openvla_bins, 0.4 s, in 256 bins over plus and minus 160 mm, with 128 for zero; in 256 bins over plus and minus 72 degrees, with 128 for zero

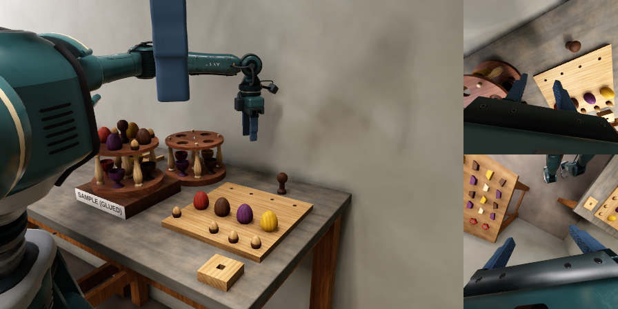R -47 -67 303, 1 94 33, -13 -33 94, 110. L 55 -62 1151, 0 94 33, 31 31 -90, 52. Base. Camera 492, -1 -94 -33

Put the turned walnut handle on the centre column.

128 128 128 128 128 128 255 166 146 112 128 102 119 116 128 128 128
